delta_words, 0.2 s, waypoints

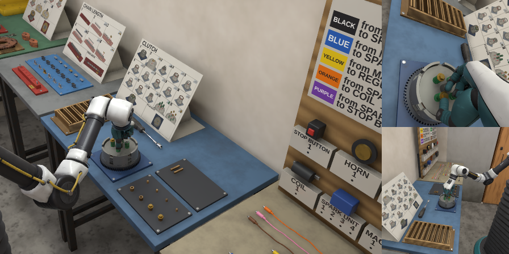R -196 901 1167, 2 100 -7, -13 7 99, 6, tips 17 32 106, 18 62 108, 6 44 74, -10 40 66, -22 39 60. Base. Camera 1852, 4 57 82, 100 -7 0

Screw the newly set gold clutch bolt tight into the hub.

R right 0 ccw 28 tipleft 1 close 6t500505500i500495500m500500500r500500500l500501500 B500500500
